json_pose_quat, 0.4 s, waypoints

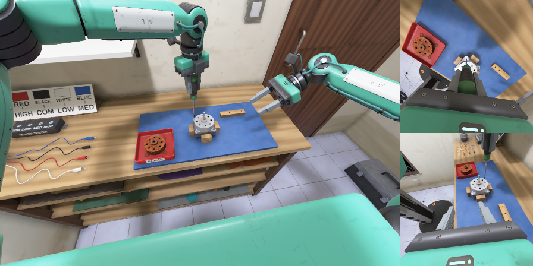R 509 -295 201, -1 82 -58, 100 0 0, 58. L 614 -75 230, 0 0 -100, 47 -88 0, 29. Base. Head -10 50. Camera 131 -16 548, 63 -11 -77, -17 -98 0
{"right": {"position": [0.509, -0.295, 0.201], "rotation": [0.327, -0.627, -0.629, -0.323], "gripper": 0.058}, "left": {"position": [0.614, -0.075, 0.230], "rotation": [0.001, -0.970, -0.245, 0.000], "gripper": 0.029}, "base": [0.000, 0.000, 0.000], "head": [-0.175, 0.871]}

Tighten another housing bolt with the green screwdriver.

{"right": {"position": [0.508, -0.295, 0.201]}, "left": {"position": [0.613, -0.076, 0.218], "rotation": [-0.002, -0.965, -0.262, 0.002], "gripper": 0.000}}
